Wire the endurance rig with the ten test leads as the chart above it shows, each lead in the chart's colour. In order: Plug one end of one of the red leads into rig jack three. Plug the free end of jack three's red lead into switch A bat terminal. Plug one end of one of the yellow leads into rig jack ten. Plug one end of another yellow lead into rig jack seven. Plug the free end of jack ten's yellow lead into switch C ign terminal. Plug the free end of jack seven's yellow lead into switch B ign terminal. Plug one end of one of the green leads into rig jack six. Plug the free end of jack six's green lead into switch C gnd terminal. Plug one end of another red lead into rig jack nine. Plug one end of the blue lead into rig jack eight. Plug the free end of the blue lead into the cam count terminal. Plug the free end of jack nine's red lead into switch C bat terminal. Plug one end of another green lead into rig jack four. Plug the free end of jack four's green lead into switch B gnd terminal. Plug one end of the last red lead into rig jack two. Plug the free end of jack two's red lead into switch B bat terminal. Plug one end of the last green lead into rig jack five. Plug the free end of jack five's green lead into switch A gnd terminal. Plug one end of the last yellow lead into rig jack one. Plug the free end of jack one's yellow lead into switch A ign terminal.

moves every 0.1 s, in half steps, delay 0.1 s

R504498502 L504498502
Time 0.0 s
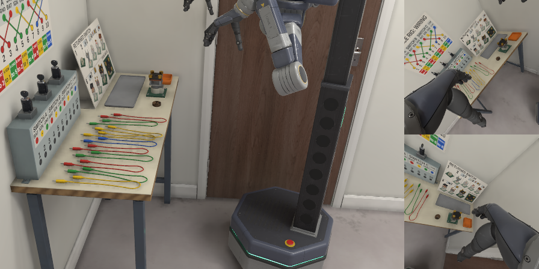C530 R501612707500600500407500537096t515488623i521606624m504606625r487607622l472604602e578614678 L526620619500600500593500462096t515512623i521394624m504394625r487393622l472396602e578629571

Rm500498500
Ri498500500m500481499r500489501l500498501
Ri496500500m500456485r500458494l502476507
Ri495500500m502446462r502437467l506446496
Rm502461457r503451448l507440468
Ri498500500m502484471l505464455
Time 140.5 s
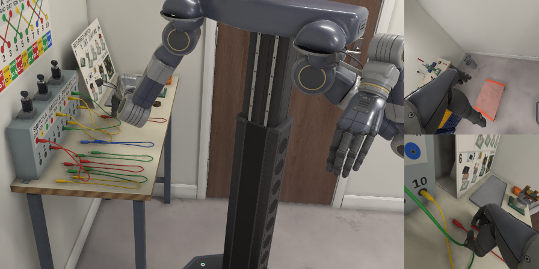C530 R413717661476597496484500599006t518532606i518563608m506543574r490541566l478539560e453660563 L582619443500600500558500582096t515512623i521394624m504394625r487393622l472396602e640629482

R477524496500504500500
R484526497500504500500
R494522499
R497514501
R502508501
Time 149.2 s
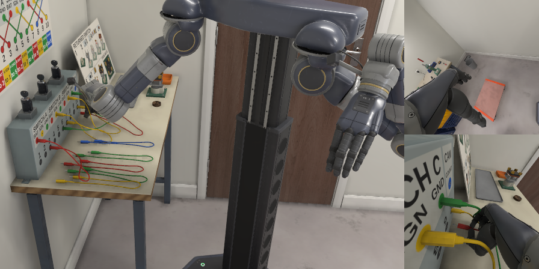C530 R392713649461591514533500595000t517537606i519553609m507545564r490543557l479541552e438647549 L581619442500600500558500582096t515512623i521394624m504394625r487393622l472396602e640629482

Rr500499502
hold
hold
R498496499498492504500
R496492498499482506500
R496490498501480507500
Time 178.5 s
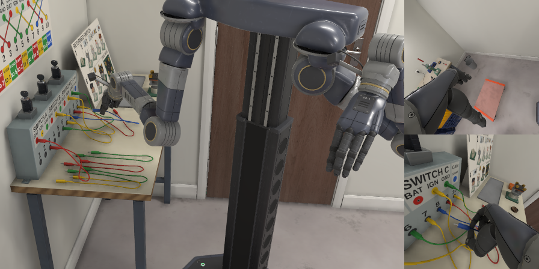C530 R409696631461592497493500600000t517535606i519552608m507544566r490542558l478541553e472666543 L582619443500600500558500582096t515512623i521394624m504394625r487393622l472396602e640629482

R463454567500522504500e400470522
R460458578502524505500e390456529
R458474586502524505500r500500499
R459494585502526505500t501504498i501495497m500501499l500500499
R467518558502526505500t501505498m500501498r500501498l500501498
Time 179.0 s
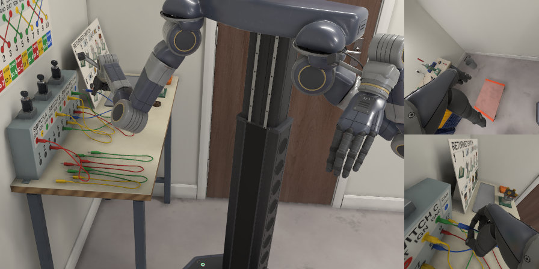C530 R398686652458590506515500599000t517535606i520552608m507544566r490542559l479541554e445654553 L581619442500600500558500582096t515512623i521394624m504394625r487393622l472396602e640629482

R478538525500524504500t501506498i501494497m500501498
R485530504501520503500t501506497i501494496m500500498r500501498
R487510499501516503500l500500499
R490502498t500505498i499495497m500500499
Rt500503499i498497498
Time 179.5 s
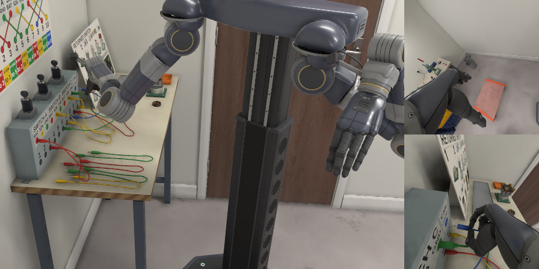C530 R392691657457589514533500595000t517536606i522551608m507545563r490543556l478541551e440651554 L581619442500600500558500582096t515512623i521394624m504394625r487393622l472396602e640629482

Rm500500502r500499501l500500501
R502500501r500499502l501499502
Rm500499503
hold
hold
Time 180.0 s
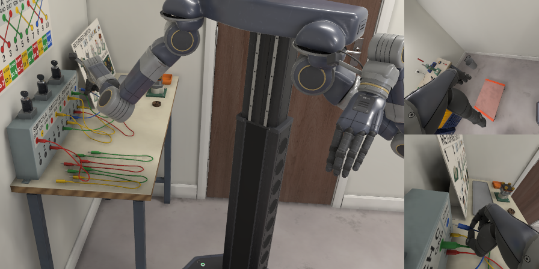C530 R392691657457589514533500595000t517535606i519552608m507544566r490542558l479540553e440651554 L581619443500600500558500582096t515512623i521394624m504394625r487393622l472396602e640629482

hold
R498502508501492498500
R495504515501482498500
R495504520501480498500
R494502517501480498500
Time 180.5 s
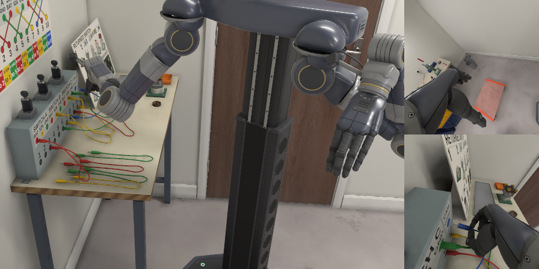C530 R391692659457590511525500597000t517535606i519552608m507544566r490542558l479540553e441652557 L581619442500600500558500582096t515512623i521394624m504394625r487393622l472396602e640629482

R493502510
R492502503
R488498501
R490496502
R494494499
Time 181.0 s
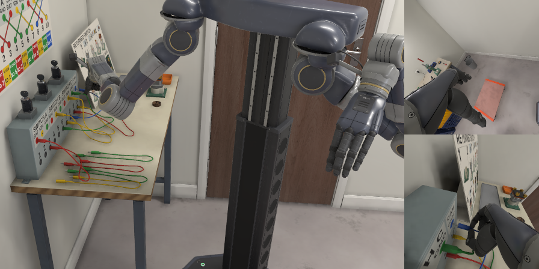C530 R388692661457590508518499598000t517535606i519552608m507544566r490542558l479540553e440651559 L581619442500600500558500582096t515512623i521394624m504394625r487393622l472396602e640629482

R495490498
R495488498i501495498r500500501l500500501
R495488498t502504498i501495497
R495492498t502505498i501494497m500501499r499500499l500501499
Ri501494496m500501498r499501498
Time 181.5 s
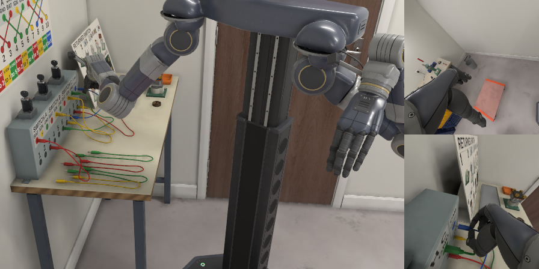C530 R388690660457590508518499598000t516535606i519552608m507544566r490542559l479540554e439650559 L582619443500600500558500582096t515512623i521394624m504394625r487393622l472396602e640629482

Rt502506497i501493496m500501498l500501498
Rt502507497m500500498r500501498
hold
Rl500500499
Rm500500499
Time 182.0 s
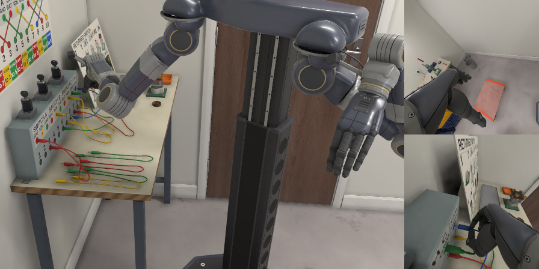C530 R388690660457590508518499598000t516536606i519552608m507545564r490543556l478542551e439650559 L582619443500600500558500582096t515512623i521394624m504394625r487393622l472396602e640629482

hold
hold
hold
hold
hold
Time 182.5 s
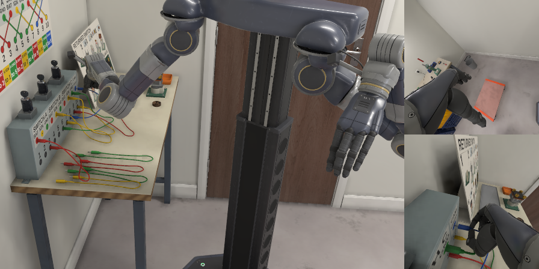C530 R388690660457590508518499598000t516536606i519552608m507545563r490543556l478542551e439650559 L582619443500600500558500582096t515512623i521394624m504394625r487393622l472396602e640629482

hold
hold
hold
hold
R490496498t502508497i502492495
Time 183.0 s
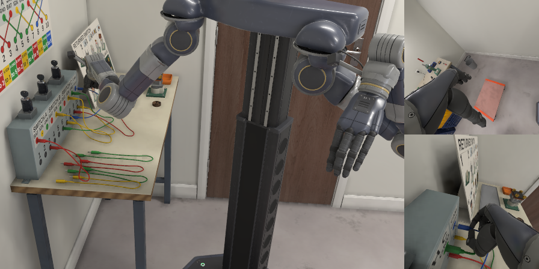C530 R388690660457590508518499598000t516536606i519552608m507545563r490543556l478542551e439650559 L582619443500600500558500582096t515512623i521394624m504394625r487393622l472396602e640629482

R485496495t503511495i503489493
R480496495499498502500t503511494
R479498497i503488492
R477498496
R474498495
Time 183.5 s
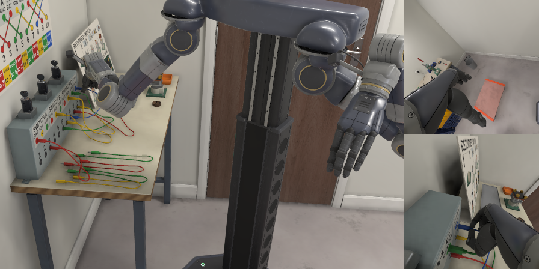C530 R387690660457590508518500598000t516536606i519552608m507545563r490543556l478542551e438650559 L582619443500600500558500582096t515512623i521394624m504394625r487393622l472396602e640629482

R474498495
R479498497
R495498498
R505498498
R507498499
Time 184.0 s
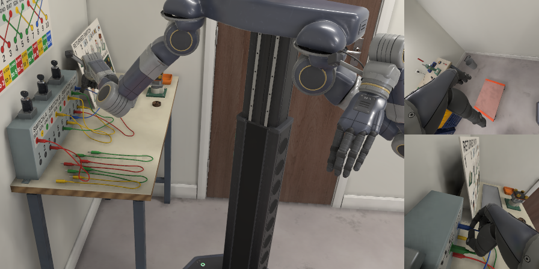C530 R386690659456590508517500598000t517536606i519551608m507545563r490543556l478542551e438650559 L582619443500600500558500582096t515512623i521394624m504394625r487393622l472396602e640629482

hold
Rt502510495i502490493
Rt502511495i503489493
Rt502511494
hold
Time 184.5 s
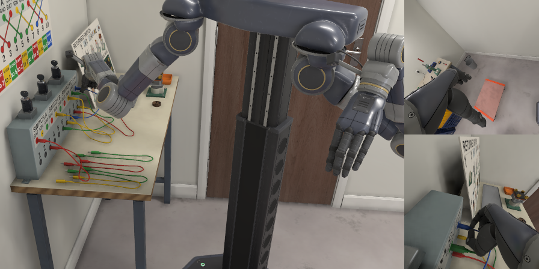C530 R386690659457590508517500599000t517536606i519551608m507545563r490543556l478542551e439650559 L581619443500600500558500582096t515512623i521394624m504394625r487393622l472396602e640629482

hold
Rt501508496i501494495m500500502r500499502l501499501
R502498501t501501499i500503498m499499507r500496504l501499503
Rt500497500i499509500r500498508l501498507
Rt500496500i499509500m500500508r500499507l500499505
Rt500495501i499507501m500500505
Rt500498500r500500502l500500502
